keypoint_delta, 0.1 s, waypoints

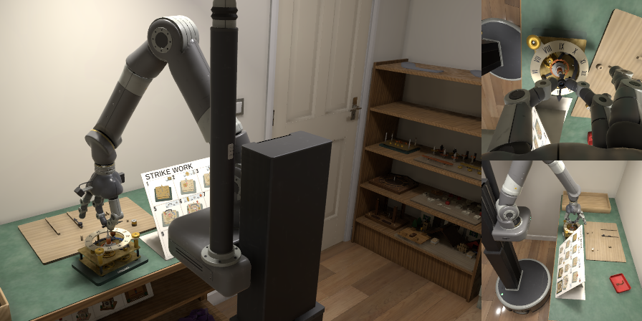R -404 686 1268, -5 100 5, -75 -7 66, 13, tips 0 -19 175, 30 95 176, 0 17 178, -30 95 176. Base. Camera 842, 1 35 94, 100 -3 0

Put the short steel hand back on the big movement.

R499500500491498509511500492t500505498i500500500m500489496 B500500501
